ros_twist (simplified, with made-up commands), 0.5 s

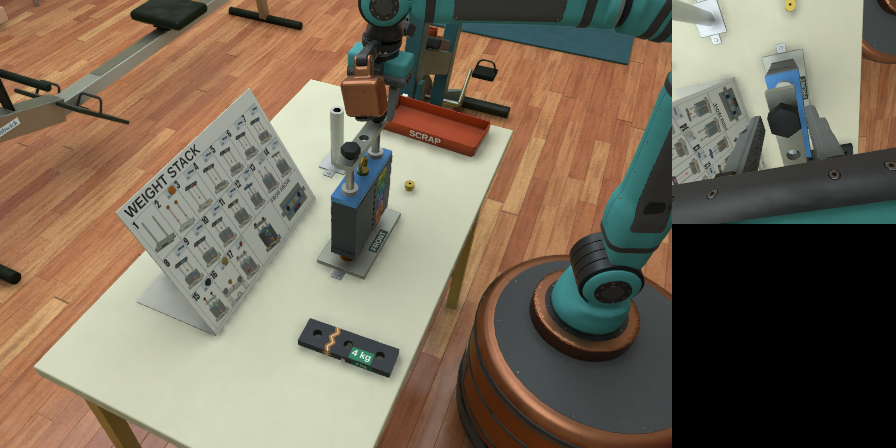R 343 479 297, 0 1 -100, -76 -66 -1, 44. Base. Camera -461 942 914, 64 -30 -71, -43 -90 0

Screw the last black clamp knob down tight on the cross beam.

twist: {linear: {x: 0.000, y: -0.001, z: -0.001}, angular: {x: 0.00, y: 0.00, z: -0.22}}
gripper: {position: 0.000}
cmd_vel: {linear: {x: 0.000, y: 0.000}, angular: {z: 0.000}}
